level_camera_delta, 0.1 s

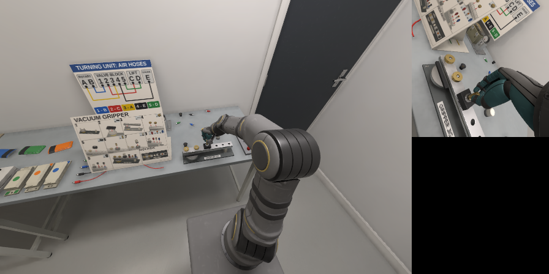R 7 545 495, 0 100 2, -62 -2 79, 5, tips 13 29 104, 18 48 105, 3 46 105. Base. Camera 1517, 0 72 69, 100 0 0

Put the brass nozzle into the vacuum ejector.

R500502500500500500495t500506498i499496498m500496498
